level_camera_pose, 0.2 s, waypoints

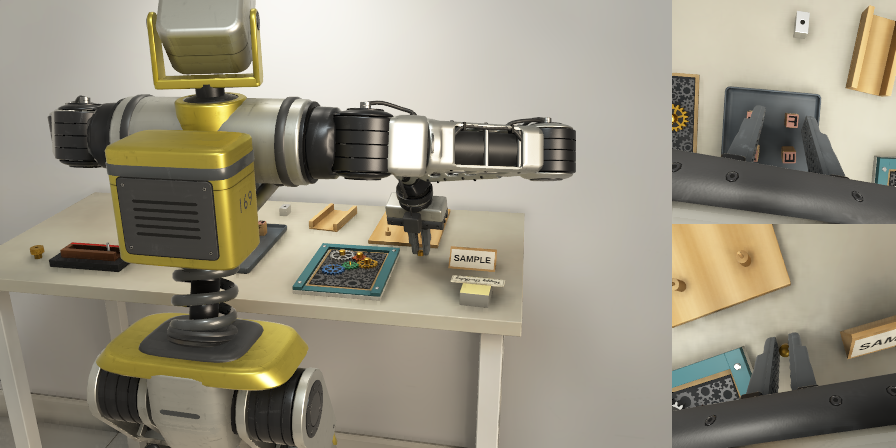R 153 561 1356, 13 93 33, 93 0 -36, 12. L -204 482 1521, 16 91 38, 93 0 -38, 40. Base. Camera 1387, -1 35 94, 100 3 0
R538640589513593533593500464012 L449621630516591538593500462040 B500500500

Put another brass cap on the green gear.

R537634589513593533593500464000
